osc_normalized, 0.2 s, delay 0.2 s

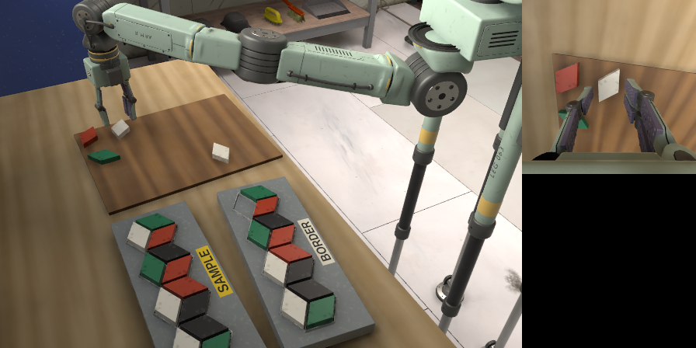R 886 -249 58, 0 0 -100, -92 -39 1, 50. Camera 785 835 712, -17 -76 -63, -97 23 0

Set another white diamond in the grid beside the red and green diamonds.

[0.000, 0.001, -0.058, 0.000, 0.000, 0.000, 0.16]
